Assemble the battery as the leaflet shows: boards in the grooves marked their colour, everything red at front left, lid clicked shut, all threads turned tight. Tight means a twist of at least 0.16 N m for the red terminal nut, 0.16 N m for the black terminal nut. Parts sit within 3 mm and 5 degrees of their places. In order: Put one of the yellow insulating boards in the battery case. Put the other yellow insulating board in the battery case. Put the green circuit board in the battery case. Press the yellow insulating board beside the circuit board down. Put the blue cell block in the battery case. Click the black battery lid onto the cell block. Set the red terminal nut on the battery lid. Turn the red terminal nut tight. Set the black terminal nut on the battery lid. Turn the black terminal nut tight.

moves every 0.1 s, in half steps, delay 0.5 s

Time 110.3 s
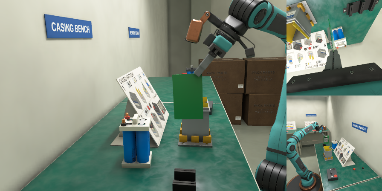C512 R542524452440580511481500402001

R536484623501502497500
R532494614501502497500
R530498606
R528502602501502497500
R526506592
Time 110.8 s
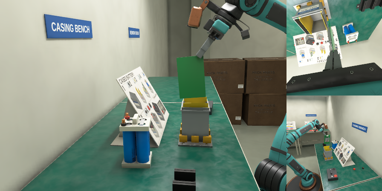C512 R549514478443581511481499402001

R522510581
R516516559
R510522538
R503522519
R500518509
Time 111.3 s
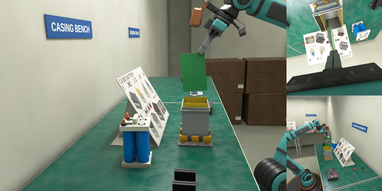C512 R555513499445583511480499402001

R499512503
hold
R500502500
hold
hold
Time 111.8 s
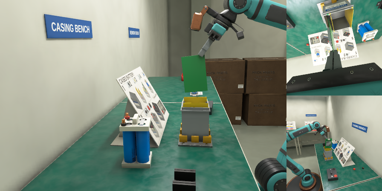C512 R557517506445583511480500402001

hold
hold
R499498498
R498500496
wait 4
R500506500
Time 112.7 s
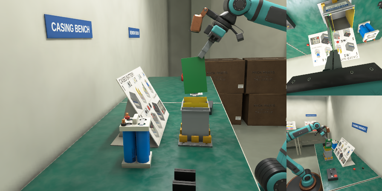C512 R557518506445583511480500402001

R498514501
R500522500
R500526500
R500524500
R500522500
R500514500
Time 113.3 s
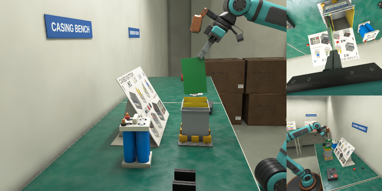C512 R557519506445583511480500402001

R499510498
R497508499
R496506500
R496506500499500498500
R496506500500500500500
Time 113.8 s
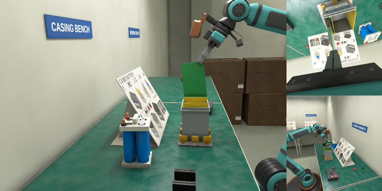C512 R557524506445583511480500402001

R502510499501500502500
R506512499501500506500
R514512497503500510500
R518512496503500514500
R520512495503500514500
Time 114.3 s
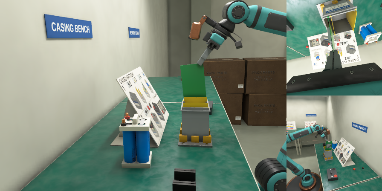C512 R556525506445583511480500402001

R518512496503500514500
R514506497
hold
hold
hold
